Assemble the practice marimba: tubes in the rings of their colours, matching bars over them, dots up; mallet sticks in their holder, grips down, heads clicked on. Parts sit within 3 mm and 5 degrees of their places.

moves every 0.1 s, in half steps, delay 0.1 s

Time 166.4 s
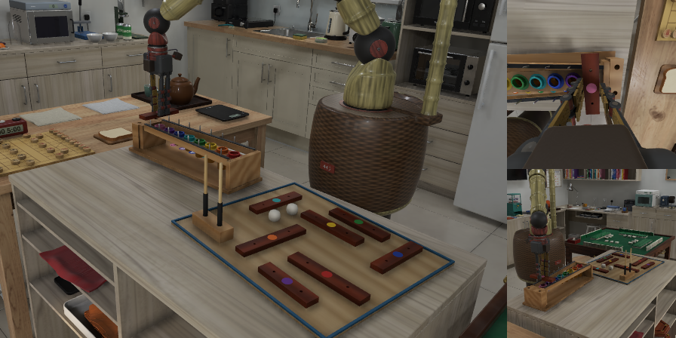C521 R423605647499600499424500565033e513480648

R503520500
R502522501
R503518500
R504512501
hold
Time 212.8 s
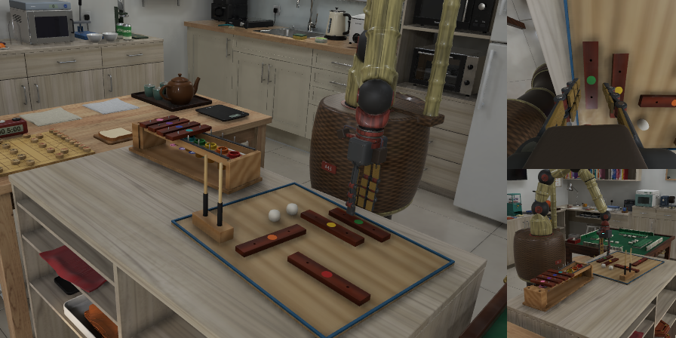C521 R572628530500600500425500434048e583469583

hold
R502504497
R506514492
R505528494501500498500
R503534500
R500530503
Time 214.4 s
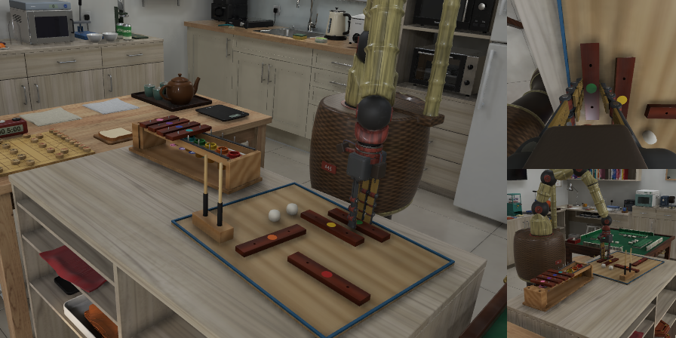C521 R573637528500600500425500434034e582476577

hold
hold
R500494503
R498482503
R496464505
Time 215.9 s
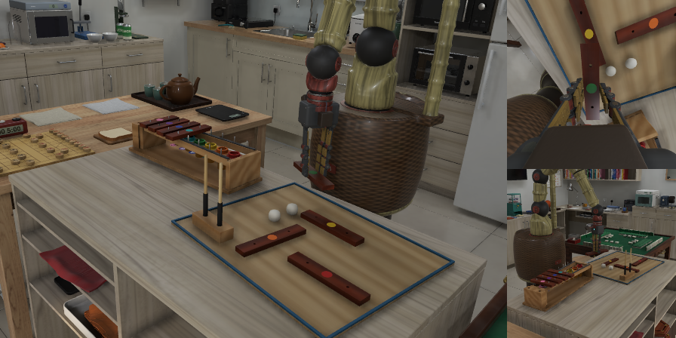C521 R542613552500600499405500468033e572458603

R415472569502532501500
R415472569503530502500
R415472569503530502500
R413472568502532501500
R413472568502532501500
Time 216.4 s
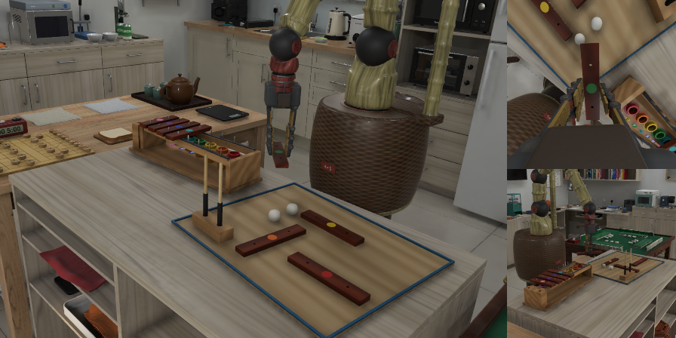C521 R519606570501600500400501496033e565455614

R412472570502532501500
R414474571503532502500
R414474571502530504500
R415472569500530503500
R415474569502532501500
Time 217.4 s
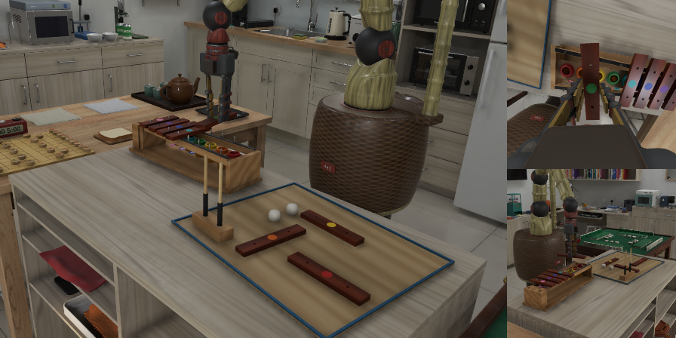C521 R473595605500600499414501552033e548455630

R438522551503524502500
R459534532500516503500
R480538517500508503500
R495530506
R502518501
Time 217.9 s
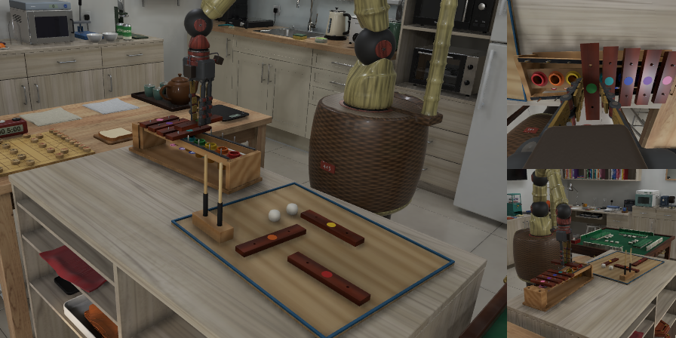C521 R460602615500600500423500564033e536462633

R503508500
hold
hold
R503496500
hold
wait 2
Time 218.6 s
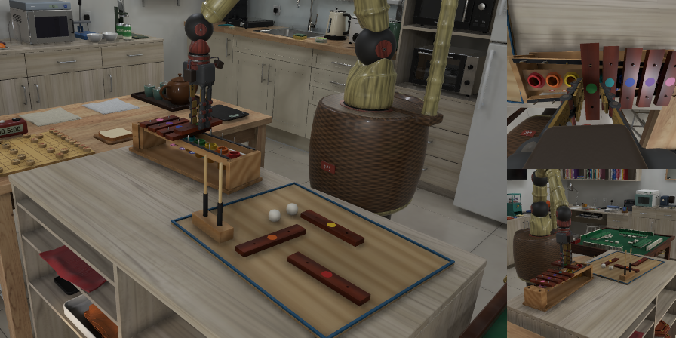C521 R460604615499600500423499564033e535463633

hold
R503496500
R504496498
R507496498
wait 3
R503502500498502499500
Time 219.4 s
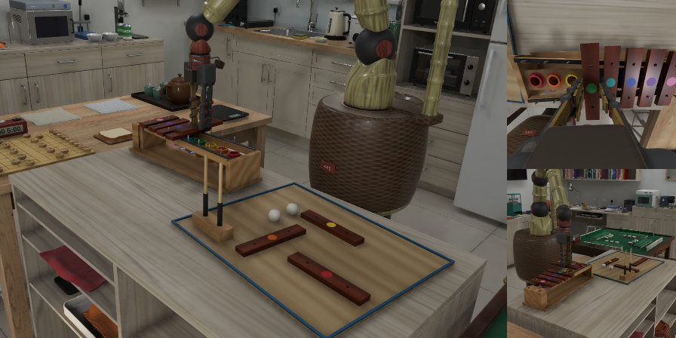C521 R461604615499600500423499564033e535463633

R506506499498504499500
R507512498498504499500
R504514498
R503520500
R503522500
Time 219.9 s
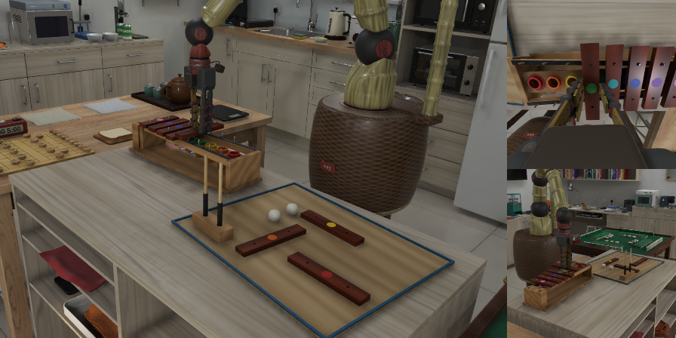C521 R461608614501600499425501566033e533465633

R503518500
R503512500
hold
hold
R503498500499500502510
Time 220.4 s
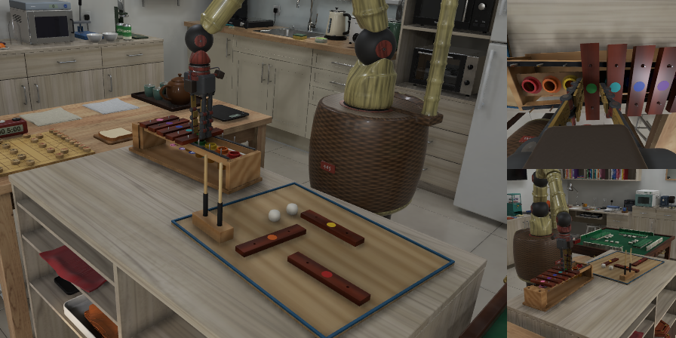C521 R461612614501600499425501566033e531467632

R503498500499500502505
hold
hold
R502494501
R503482502
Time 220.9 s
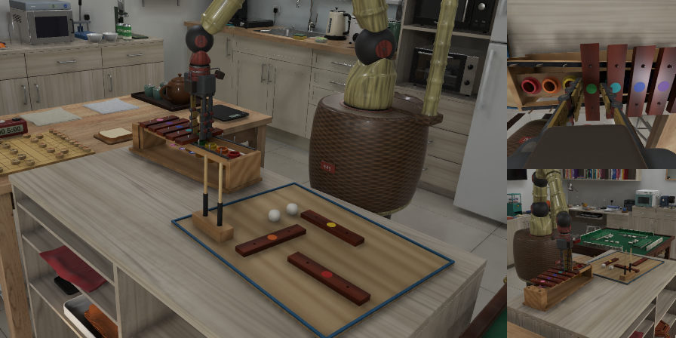C521 R461612614500600499425501566038e531467632

R506470499
R514454488500494500500
R528448476500488500510
R547454455500480500500
R564472436500472500500
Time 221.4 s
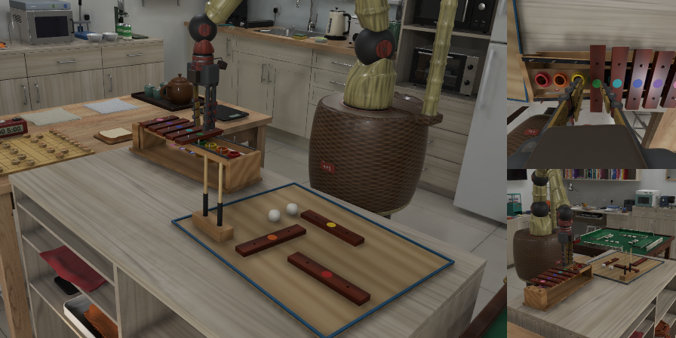C521 R465603611500600499421501561038e537462632

R573488427501468498500
R577498425501466498500
R577506425500466500500
R576510427498466499500
R576514427498466499500
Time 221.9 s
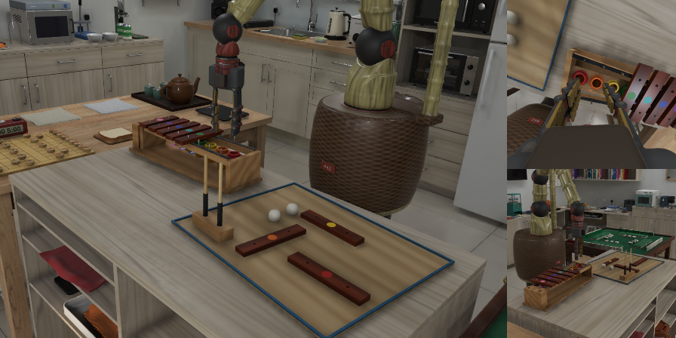C521 R484602591500600500406499535048e548457625

R576516427498466499500
R576516427498466499500
R575516428498466499500
R575516428498466499500
R575516428498466499500
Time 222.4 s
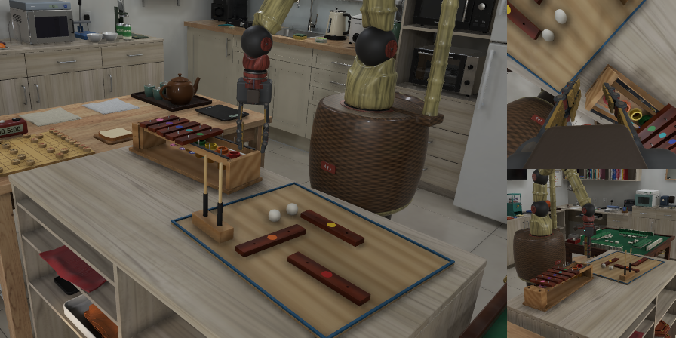C521 R504607572499600501400499504048e556457615

R575516428498466499500
R575518428497468498500
R575518428497468498500
R575516428498466499500
R573516427498466499500
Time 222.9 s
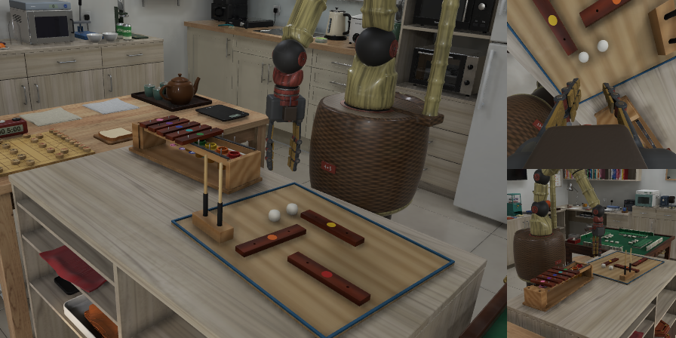C521 R525612552500600500404500474048e562460604

R573518427498466499500
R572520429498466499500
R572522429498468499500
R568528433497470498500
R562530439497472498500
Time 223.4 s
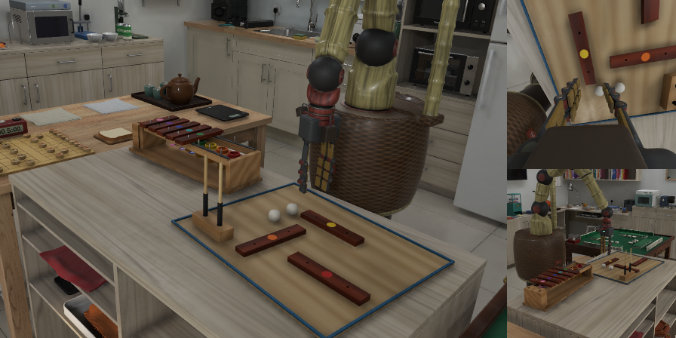C521 R544618533499600501416500445048e570465591

R549532449498476499500
R536534464498482499500
R520530483
R506522495498498499500
R500510500
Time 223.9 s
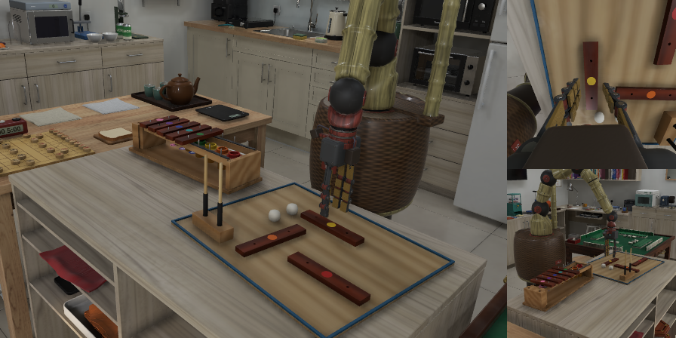C521 R555627523500600501426500433048e574472581

hold
hold
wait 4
R498496503
R496496505
hold
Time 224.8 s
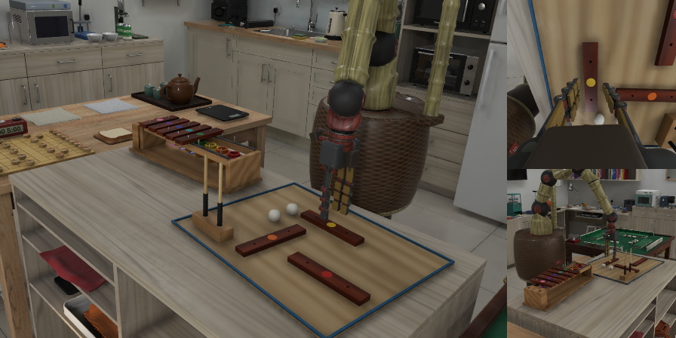C521 R554628523500600500426500433048e573473580

hold
hold
R502506501
R502518501
R502528501
R502528501
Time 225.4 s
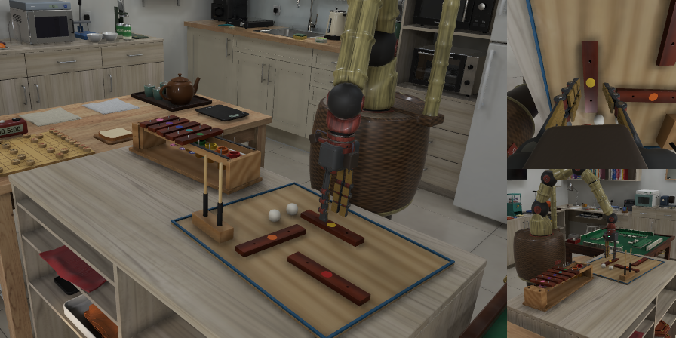C521 R554630523500600500426500433048e573475578

R500524503498500499500
R500516503
R500506503
hold
hold
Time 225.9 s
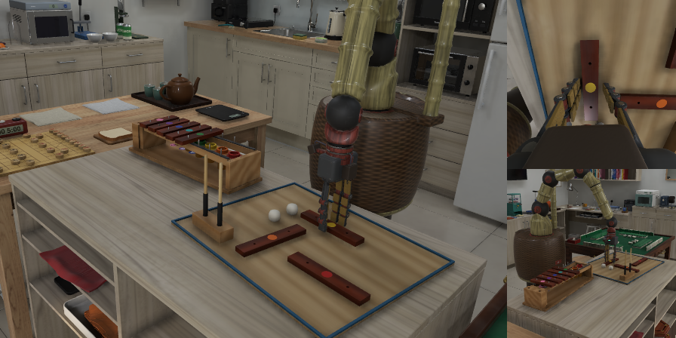C521 R554637523500600500426500433048e572479576

R500496503500500500460
R500496503500500500460
R500496503500500500460
hold
R500496503500500500460
R499496502500500500465
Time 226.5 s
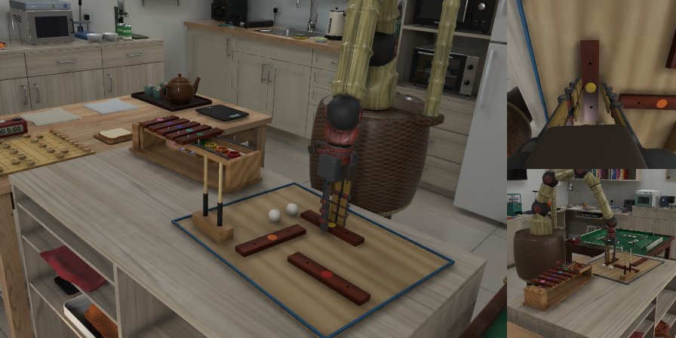C521 R554637523500600500426500433035e572479576

hold
hold
R500494503
R500482503
R499464504
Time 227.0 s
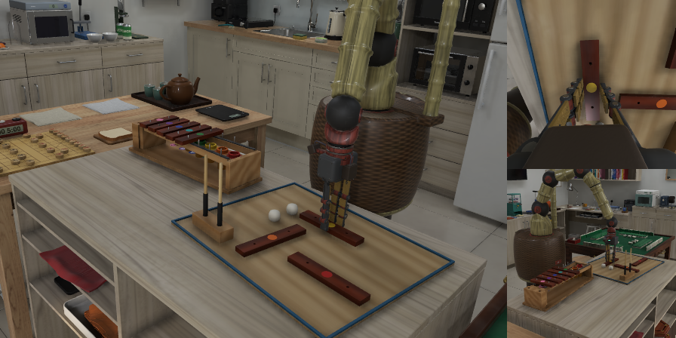C521 R554636522500600500426500433033e572479576

R489438515499506502500
R476422527499512502500
R457422545500520500500
R444430560501528498500
R432442569501534498500
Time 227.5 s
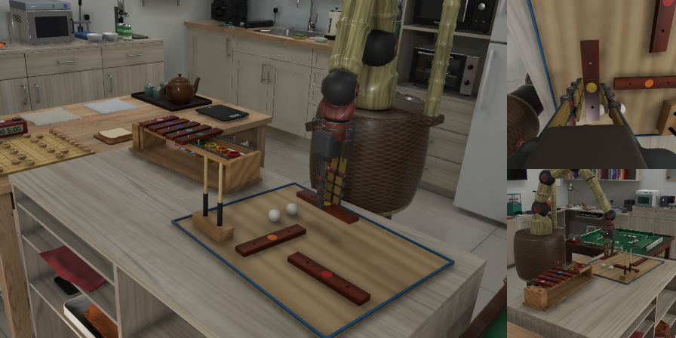C521 R549622528500600499421499439033e572468586

R429454574502536501500
R426464577502536501500
R425468579502536501500
R424472581502538501500
R424476581502538501500
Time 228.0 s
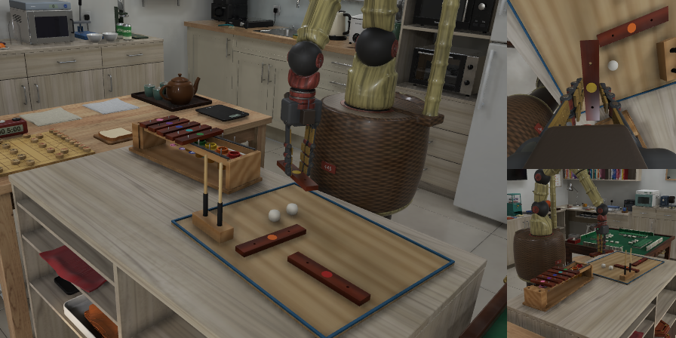C521 R530610546500600499405500468033e566459602

R422478579502538501500
R422478579503538502500
R423478582503538502500
R423476582502538501500
R423476582502538501500
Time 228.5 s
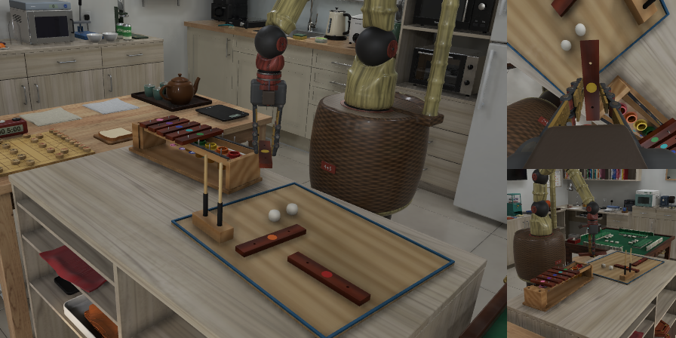C521 R510605567500600499400500502033e560456614

R421478581502538501500
R424480581502538501500
R422482579502538501500
R422484579502538501500
R422488579502538501500
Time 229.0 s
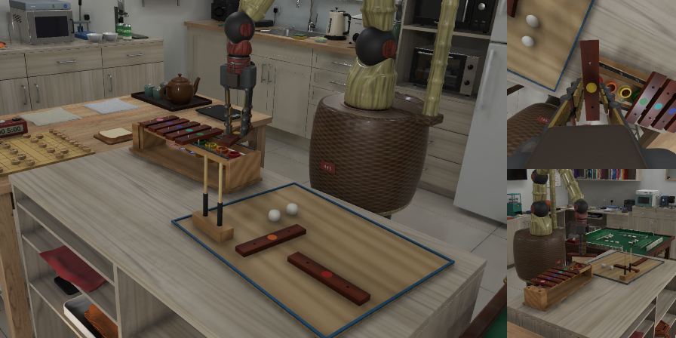C521 R489599588500600499407501536033e553455624

R429494574502536501500
R439504567503532502500
R457516548503522502500
R473526527502514501500
R489526512
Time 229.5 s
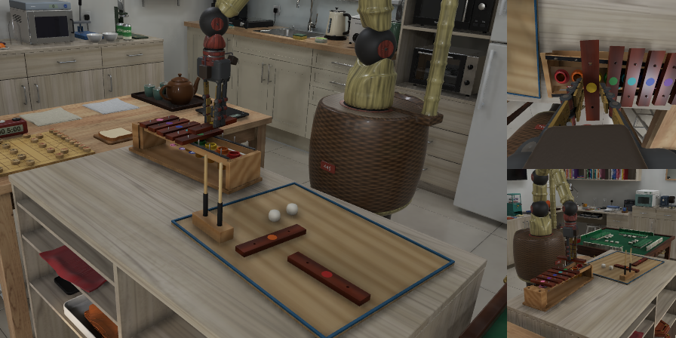C521 R471600605500600499421500562033e543458630

R498518503
hold
hold
R503496500
hold
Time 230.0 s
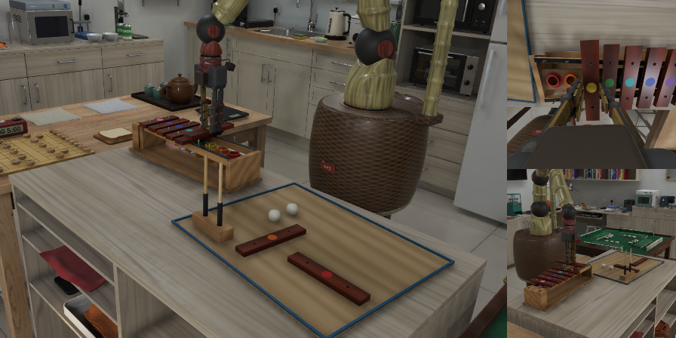C521 R470604607500600500423500564033e540461630

hold
hold
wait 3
R506496499
hold
R504496498
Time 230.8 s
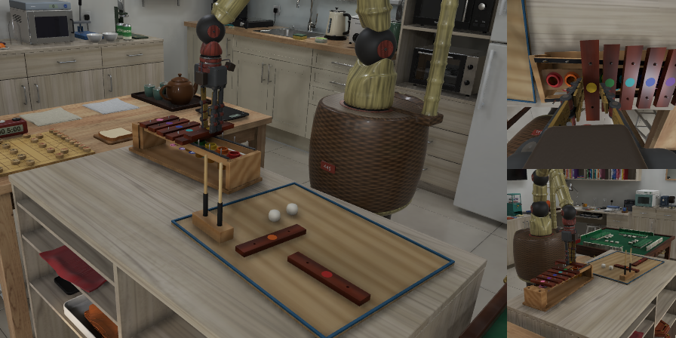C521 R470604607500600500423500564033e540461630

hold
hold
hold
R506502499499502502500
R508506499497504500500
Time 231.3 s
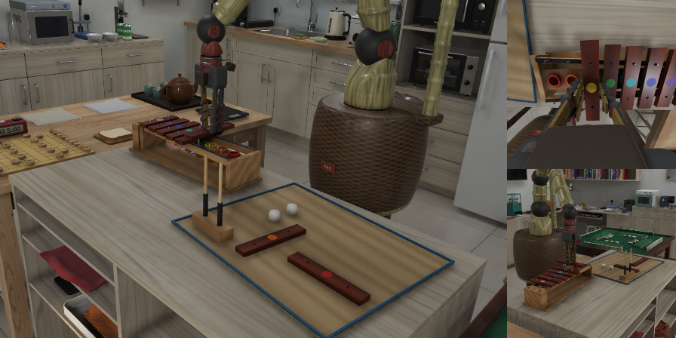C521 R470604606500600500423500564033e540461630

R506512499
R502514501500502500500
R502520501
R503520500
R503516500
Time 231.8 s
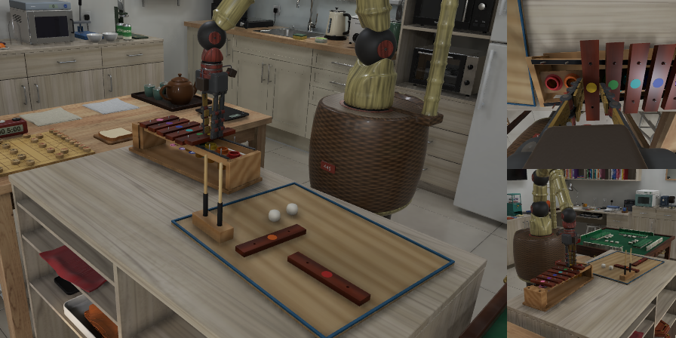C521 R471609606500600499425501566033e538462629

R503510500
R503504500
hold
hold
R502498501499500502510
R502498501499500502505
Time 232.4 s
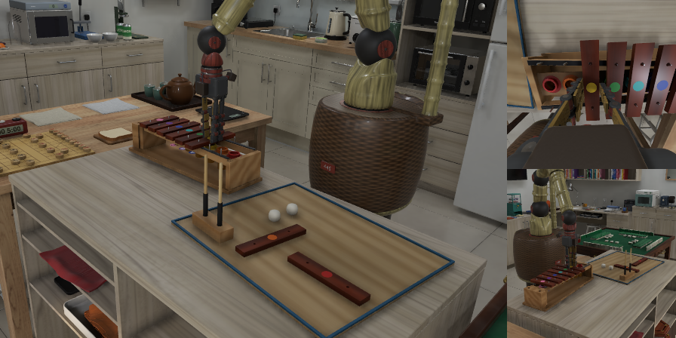C521 R471612606500600499425500566033e537464628

hold
hold
R504490501
R503476500
R507460490
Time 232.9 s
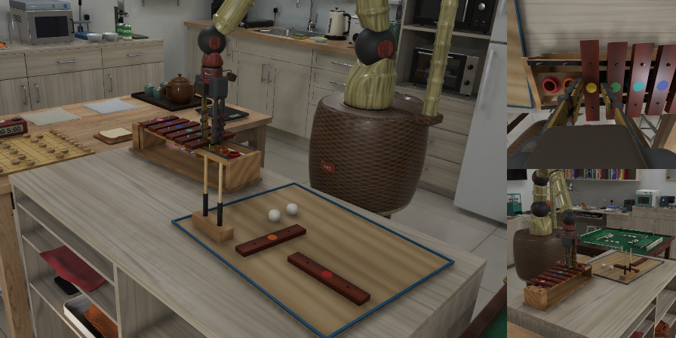C521 R471611606499600499425500566038e537464629

R514446473500502500500
R523448448500502500510
R535464422501504498500
R545484404501504498500
R547496398500504500500
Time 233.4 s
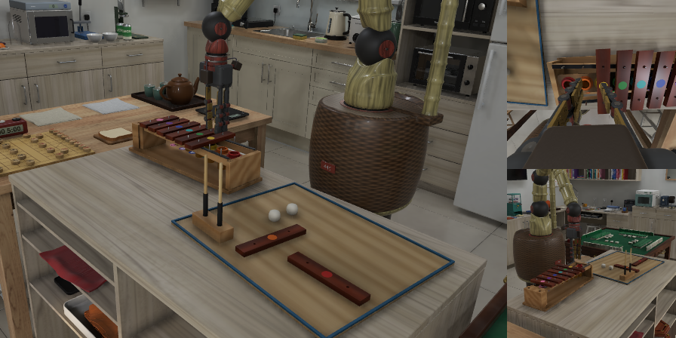C521 R475601596499600499426500567038e544459626

R547504398500504500500
R549508399498504499500
R547512398498504499500
R546514400497504500500
R546518400497504500500
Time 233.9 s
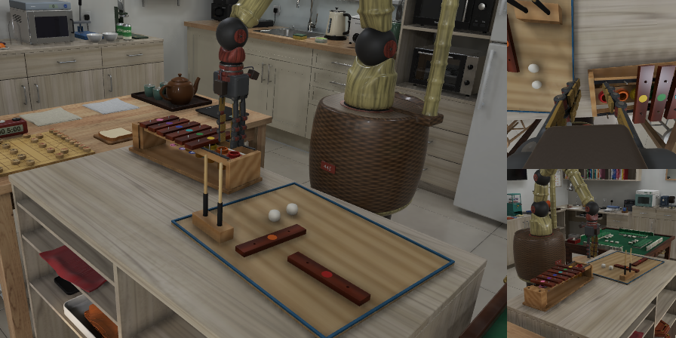C521 R488602568500600500428500570048e549460613

R546516400498504499500
R545516401498504499500
R543516400497504500500
R545516401497504500500
R545518401498504499500
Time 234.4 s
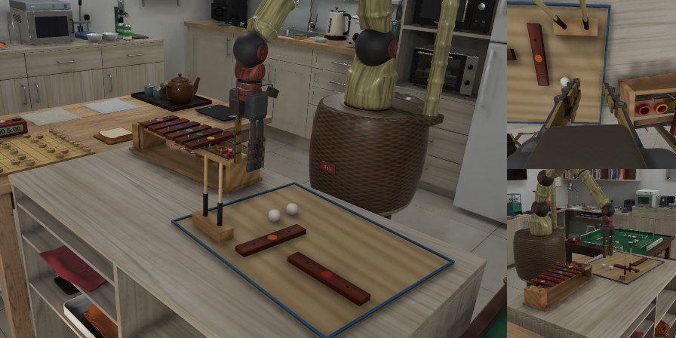C521 R500607541499600500431499573048e551466598

R544522403498504499500
R544526403498504499500
R541532406497504500500
R538540414497504500500
R533548430
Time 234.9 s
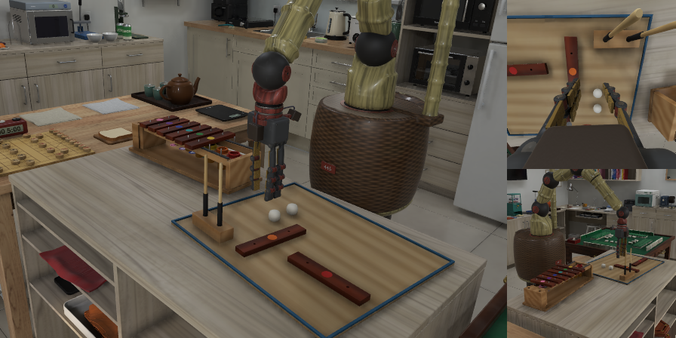C521 R512614514500600501434499575048e554476581

R524550450
R513544472
R504534491
R499520502498502499500
hold
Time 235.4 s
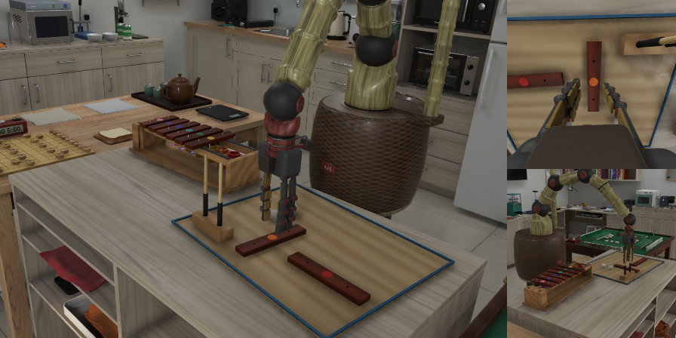C521 R518627502500600501435499576048e555487571

hold
hold
hold
R500498503
hold
hold
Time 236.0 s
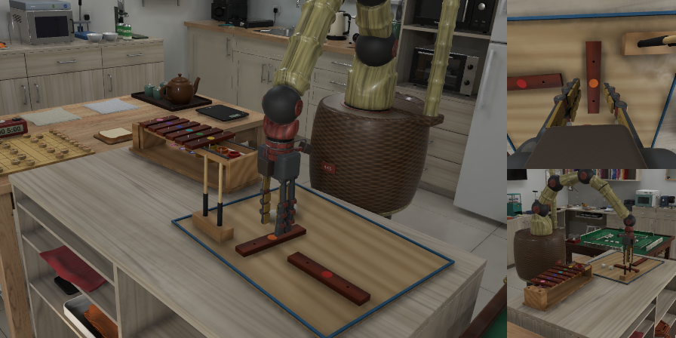C521 R518628502500600500435500576048e554487570

hold
hold
hold
R499496504
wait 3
R497502508
R493512512499502502500
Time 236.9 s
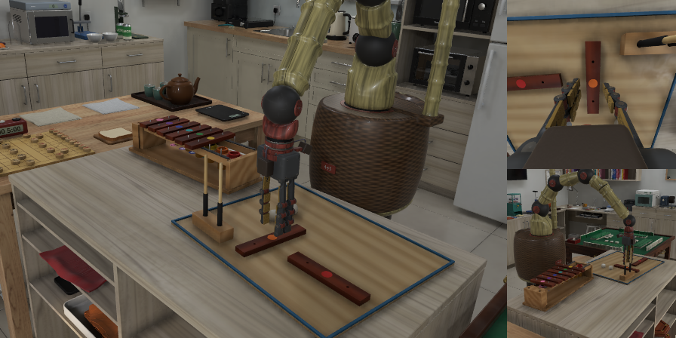C521 R518628503500600500435500576048e554487571

R495524514
R500532507
R500528503
R500518503
R500506503
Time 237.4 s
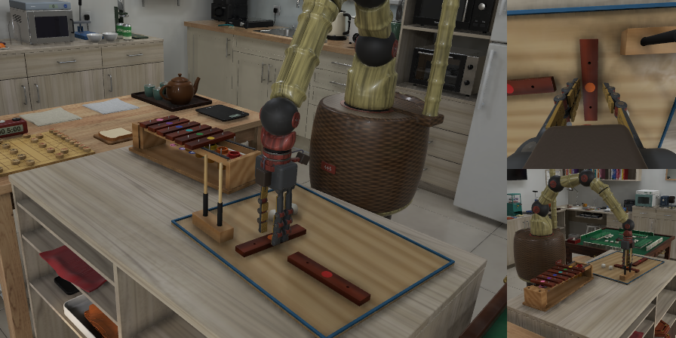C521 R517636504500600500436500577048e552491569

hold
hold
R500496503498500499460
R500496503500500500460
R500496503500500500460
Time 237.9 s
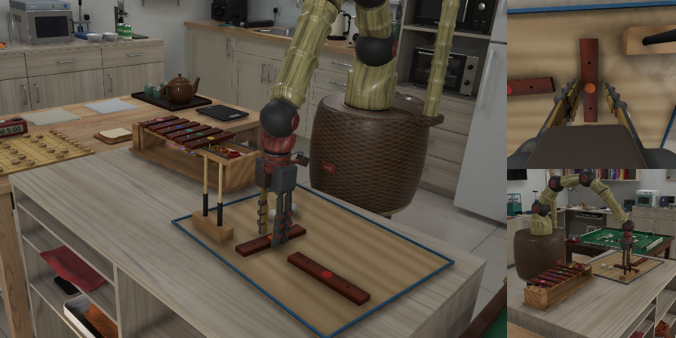C521 R517636504500600500436500577048e552492569

hold
hold
R500496503500500500460
R499496502500500500460
hold
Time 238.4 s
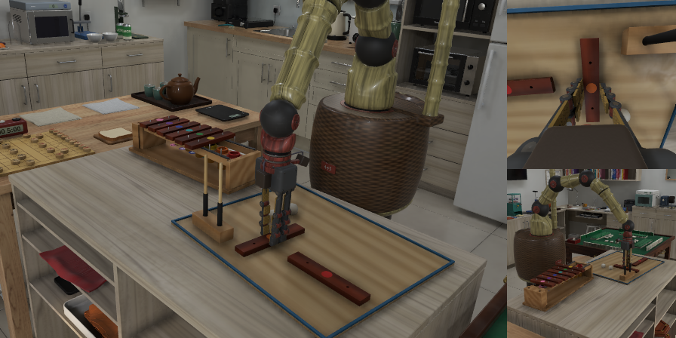C521 R517636504500600500436500577034e552492569

R500496503
hold
R500488503
R500474503
R495458516
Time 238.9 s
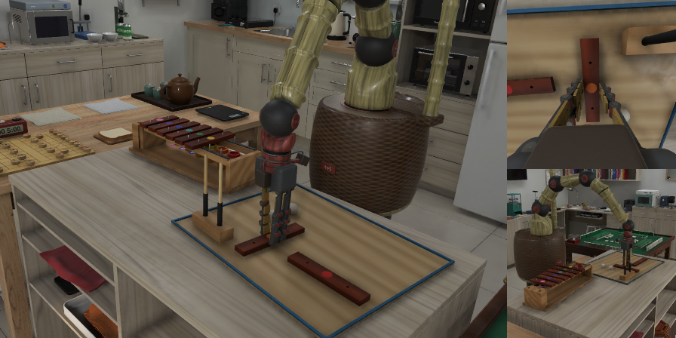C521 R517635504500600500436500577033e552492569

R491446543500498500500
R487442569
R490446589500496500500
R497454599501494498500
R502458603503494500500
